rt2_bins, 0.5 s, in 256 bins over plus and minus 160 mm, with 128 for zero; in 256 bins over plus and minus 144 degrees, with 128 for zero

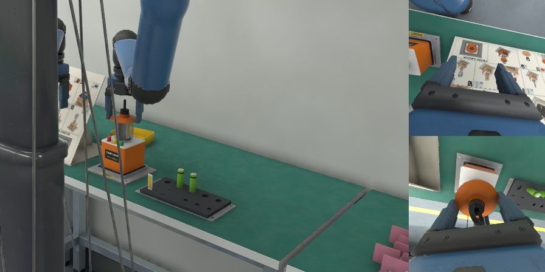R 389 148 181, 0 0 -100, 36 -93 0, 82. L 326 378 191, 0 0 -100, 4 100 0, 80. Base. Camera -966 -957 765, 80 49 -34, 54 -84 7

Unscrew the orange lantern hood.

0 128 128 128 128 128 138 1 128 128 128 128 128 128 38 128 128 128
